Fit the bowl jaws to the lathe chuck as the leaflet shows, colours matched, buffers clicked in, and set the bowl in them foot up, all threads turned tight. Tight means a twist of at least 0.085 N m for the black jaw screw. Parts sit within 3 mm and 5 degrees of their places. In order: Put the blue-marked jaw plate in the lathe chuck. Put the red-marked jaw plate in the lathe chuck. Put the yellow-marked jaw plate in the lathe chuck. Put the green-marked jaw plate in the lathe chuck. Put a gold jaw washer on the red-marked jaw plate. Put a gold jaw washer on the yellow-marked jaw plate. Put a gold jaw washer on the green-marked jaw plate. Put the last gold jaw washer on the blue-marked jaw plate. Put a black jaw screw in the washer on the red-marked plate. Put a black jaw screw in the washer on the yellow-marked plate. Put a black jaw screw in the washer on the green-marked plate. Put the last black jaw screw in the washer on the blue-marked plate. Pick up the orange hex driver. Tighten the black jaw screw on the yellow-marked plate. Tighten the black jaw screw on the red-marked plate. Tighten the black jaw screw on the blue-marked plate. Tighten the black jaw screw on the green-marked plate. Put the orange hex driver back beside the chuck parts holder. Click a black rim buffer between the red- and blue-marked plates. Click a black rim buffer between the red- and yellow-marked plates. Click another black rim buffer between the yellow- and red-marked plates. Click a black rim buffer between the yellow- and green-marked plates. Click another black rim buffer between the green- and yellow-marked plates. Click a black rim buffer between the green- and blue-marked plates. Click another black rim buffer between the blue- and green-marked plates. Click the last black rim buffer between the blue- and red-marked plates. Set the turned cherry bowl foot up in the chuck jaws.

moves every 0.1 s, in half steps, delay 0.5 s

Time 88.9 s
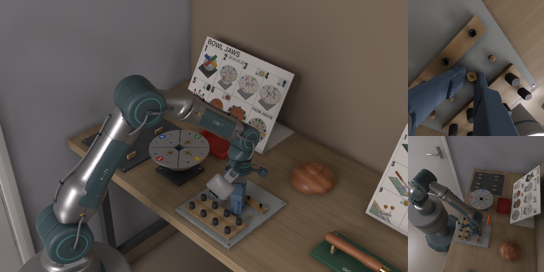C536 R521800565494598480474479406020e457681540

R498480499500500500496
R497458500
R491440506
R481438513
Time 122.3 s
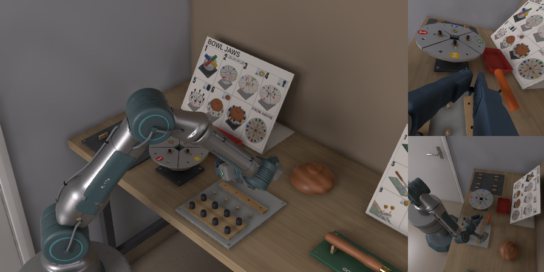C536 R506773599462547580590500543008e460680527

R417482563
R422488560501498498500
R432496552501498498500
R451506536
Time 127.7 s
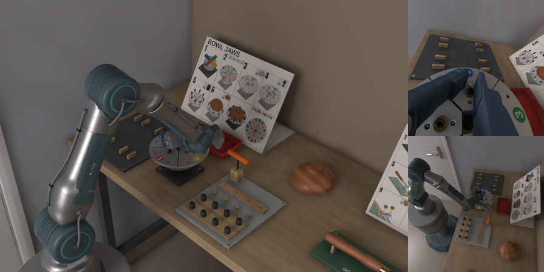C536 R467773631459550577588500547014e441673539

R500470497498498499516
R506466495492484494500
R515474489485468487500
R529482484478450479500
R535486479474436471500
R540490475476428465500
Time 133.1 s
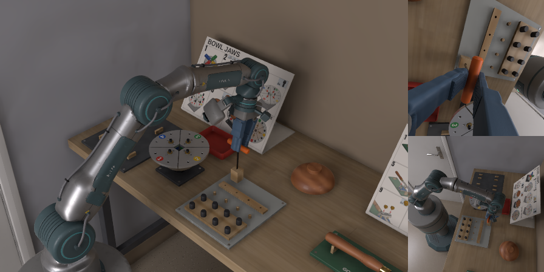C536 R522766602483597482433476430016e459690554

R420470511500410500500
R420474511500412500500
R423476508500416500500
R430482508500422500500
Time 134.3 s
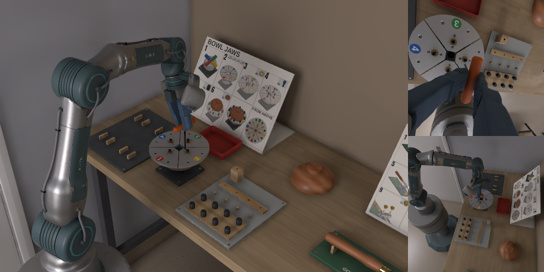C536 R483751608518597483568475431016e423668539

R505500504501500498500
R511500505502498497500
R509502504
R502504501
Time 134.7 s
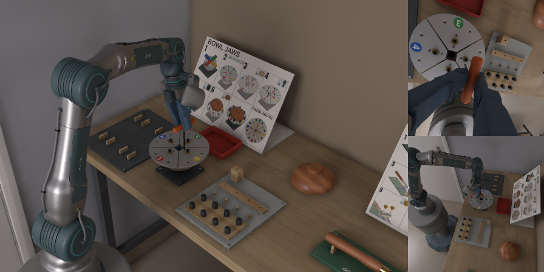C536 R483751608518597483568475431016e423668539

R498508499
R497510498
R497508498
hold
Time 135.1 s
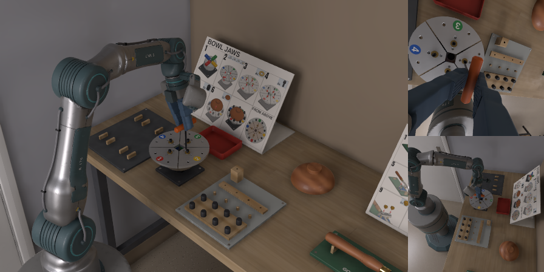C536 R484751609519597484569475432016e423668540

R498510499
hold
hold
R498498496
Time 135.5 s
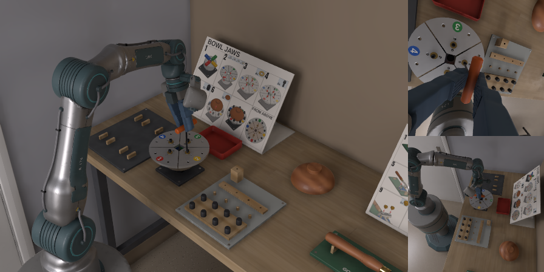C536 R485753609519597484568475431016e423668540

R498488496
R495486486
R493488480
R492494484
hold
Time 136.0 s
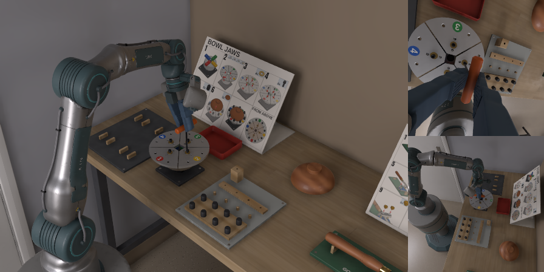C536 R485753609519597484568475431016e423668541

R498498499
hold
hold
hold
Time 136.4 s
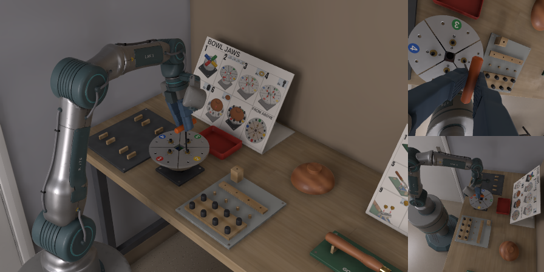C536 R484751607519597484568475431016e422667538

R501498508501502498500
R505500516
R503502512
R500504503
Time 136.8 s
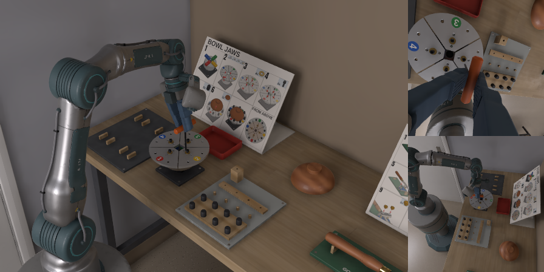C536 R484751607519597484568475431016e422667538

R497506498503498500500
R497508498
R497506498
R497504498
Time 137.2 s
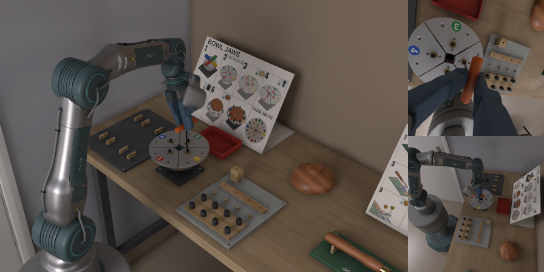C536 R485752609519597484568475431016e423668540

hold
hold
R495500496499528502500
R495498494499558502500
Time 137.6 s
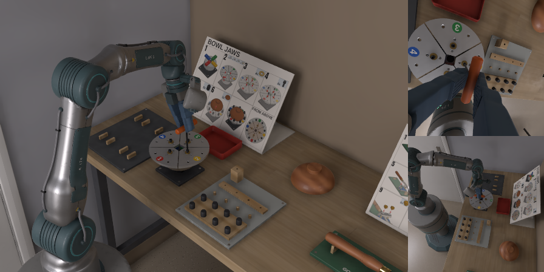C536 R485753609520597485568476431016e423668540

R492498494499584502500
R489498492502600501500
R488498493502608501500
R486498495500610503500
R487498498500610503500
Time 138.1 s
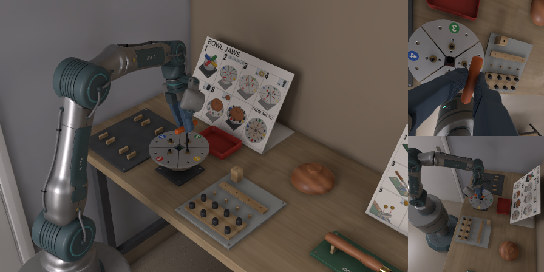C536 R485753609518597482558475422016e424668541

R488498499502610501500
R487498501502610501500
R490498503502608501500
R491498506500608503500
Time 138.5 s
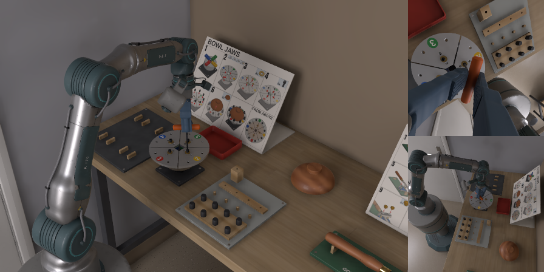C536 R483753608498597476481476405016e430672547

R492498507502610501500
R494498508500610500500
R497498508500608500500
R500498507500608500500
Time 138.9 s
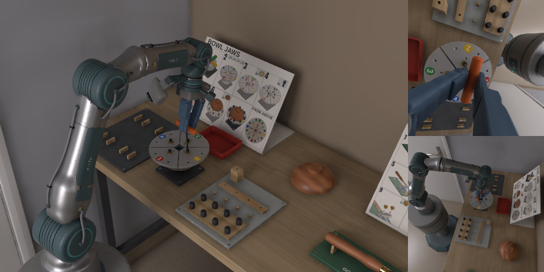C536 R481753609481597486418476448016e434672545

R501498506500610500500
R504498505500610500500
R505496504500610500500
R506496502499608502500
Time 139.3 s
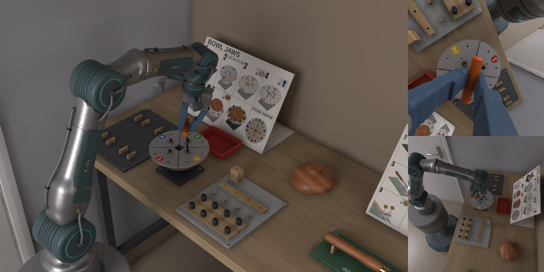C536 R480754611476597503404476514016e433671541

R507496500499608502500
R507496498499610502500
R507496498498610499500
R506496495498608499500
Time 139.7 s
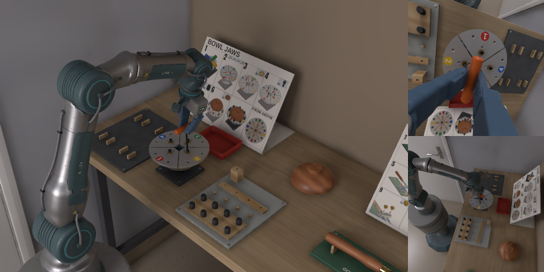C536 R481754613487597521453475584016e426666532

R506496495499608502500
R506496492500608503500
R504496491499610502500
R503496490500610500500
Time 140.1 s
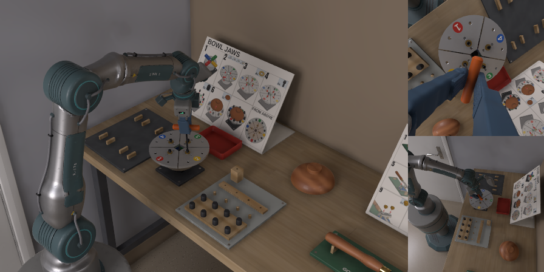C536 R483754613506597524529476593016e420664528

R501498488502606501500
R499498487502590501500
R499496492499568502500
R498490496499522502500
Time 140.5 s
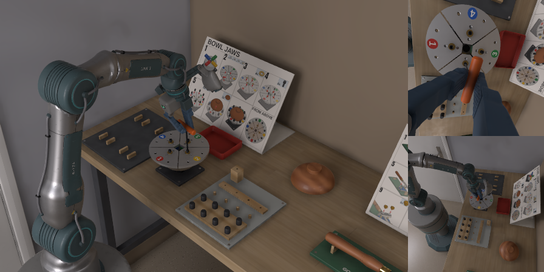C536 R485754612521597511587476543016e418665530

R498486499500478500500
R496484499501450498500
R495492504500434500500
R494496508500416500500
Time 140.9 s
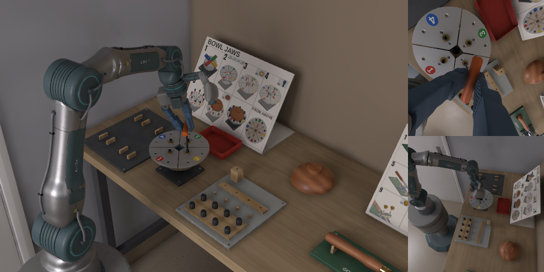C536 R485754611524597498596476485016e420666534

R492498507501400498500
R490496503501392498500
R489496502501390498500
R489496502500390500500
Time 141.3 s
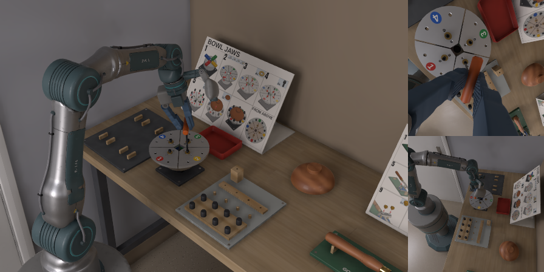C536 R485752611524597501597476503016e420665533

R487496501500388500500
R487496498500386500500
R486498495500386500500
R488498493500384500500
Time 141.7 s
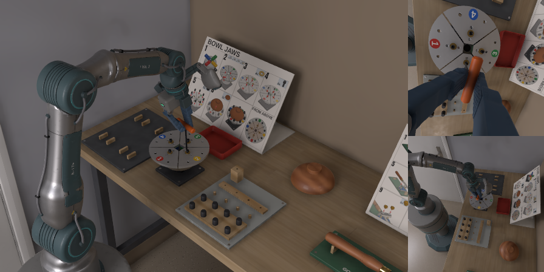C536 R484752613515597518563476574016e418664528

R486498492500384500500
R488496489500384500500
R489496487499384502500
R492498487497384500500
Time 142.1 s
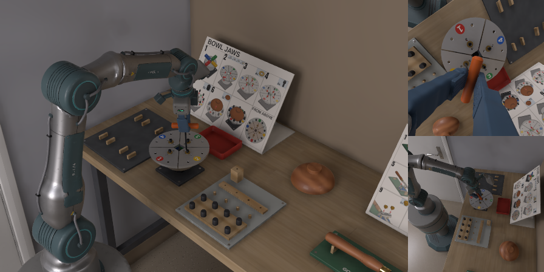C536 R481752613499597523497477597016e420664528

R494498488498384499500
R496498485498384499500
R499496484498384499500
R502498487498384499500
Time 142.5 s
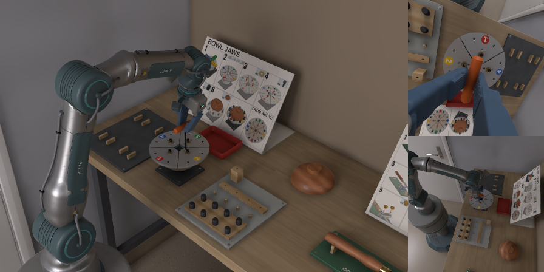C536 R479751611481597515425476561016e426667533

R503498490498384499500
R504498491498384499500
R506496492498384499500
R508496493498386499500
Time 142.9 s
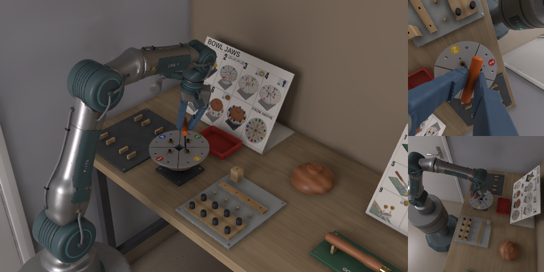C536 R479751609477597496404476483016e432670540

R508496496500386497500
R506494499500398497500
R503496500500416497500
R503496500501448498500
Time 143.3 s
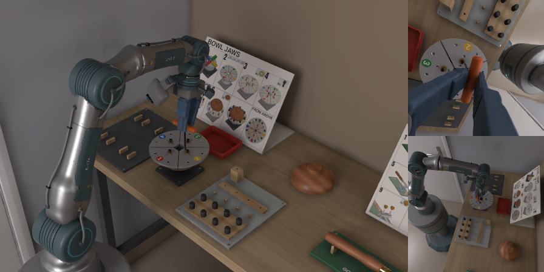C536 R480751607488597480451476416016e432672545

R498496499500480500500
hold
hold
R506500505501500498500
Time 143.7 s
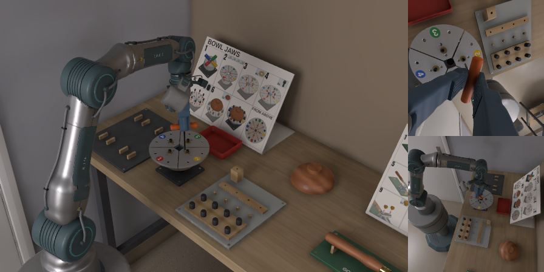C536 R482751607508597477530476408016e426670543

R512502511
R509506509501500498500
R500506503
R497506498
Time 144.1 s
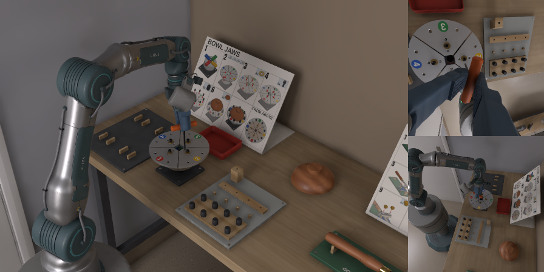C536 R482751607510597478539476411016e425669542

R497506498501504498500
R495504496500528500500
R494500495500556500500
R491500496502582501500
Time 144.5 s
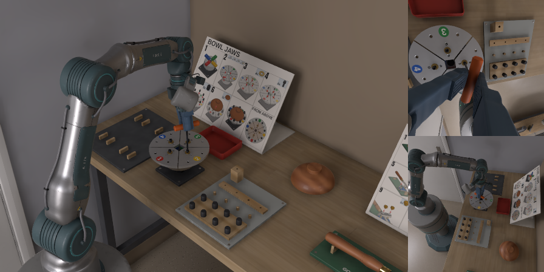C536 R484753609511597478538476411016e427670544

R488500496502600501500
R487500498500608503500
R488500499500610503500
R489500502500612503500
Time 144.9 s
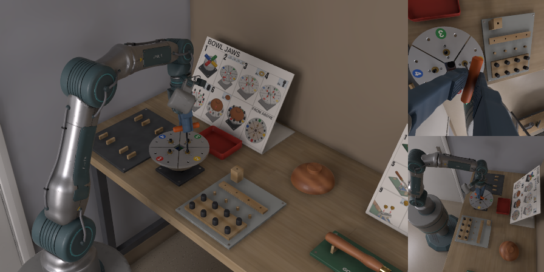C536 R484754608507597477519476405016e428671545

R488500503500612500500
R489500505500610500500
R491500506502610501500
R495498506500610503500
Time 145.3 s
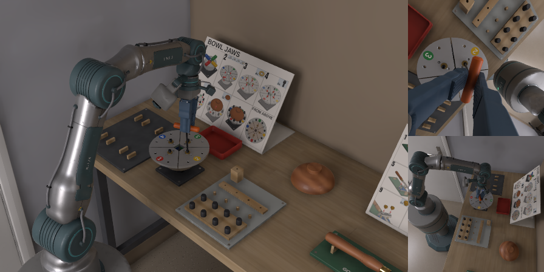C536 R482754608488597480448476418016e433673547

R497498508500610503500
R497498508499610502500
R500498507500610500500
R501498506500610500500
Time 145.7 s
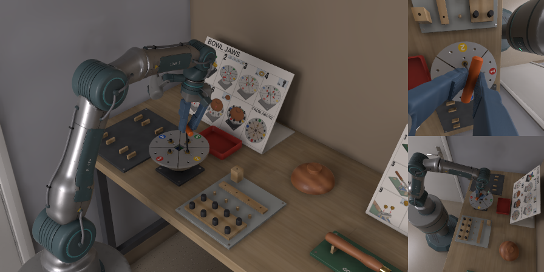C536 R480754610478597493407477472016e434672544

R504498505500610503500
R505498504500610503500
R506498502500610503500
R506498499500610500500
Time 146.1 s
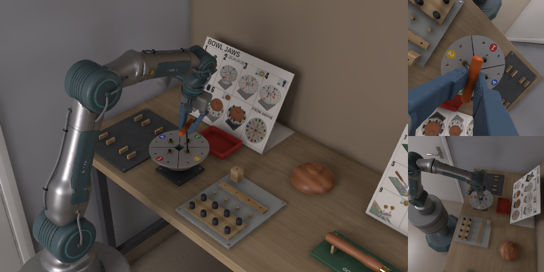C536 R480754612481597514421476557016e429668536

R506498499500610503500
R507498498500610503500
R506498495500610503500
R505498494502610501500
